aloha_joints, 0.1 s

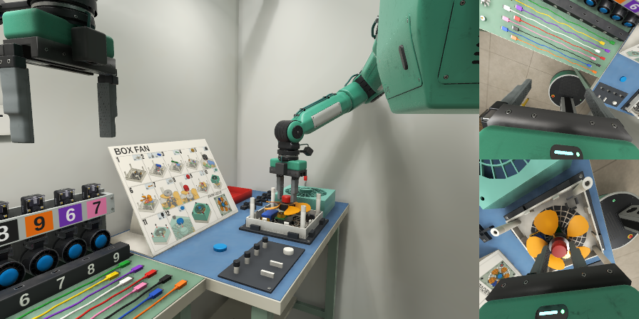R joints 14 78 -51 123 58 -66 164, 352 -408 96, 0 0 -100, -89 46 0, 40. L joints 67 48 -64 113 79 -103 61, 529 228 322, 0 0 -100, 0 -100 0, 110. Torso joints 792. Base. Camera 228 511 336, 29 -95 -13, -96 -30 1
[1.171, 0.836, -1.124, 1.979, 1.379, -1.802, 1.062, 1.00, 0.236, 1.369, -0.898, 2.143, 1.009, -1.157, 2.860, 0.37, 0.792, 0.000, 0.000, 0.000]

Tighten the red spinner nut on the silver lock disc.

[1.171, 0.836, -1.124, 1.979, 1.379, -1.802, 1.062, 1.00, 0.255, 1.371, -0.918, 2.142, 1.013, -1.155, 2.554, 0.37, 0.792, 0.000, 0.000, 0.000]
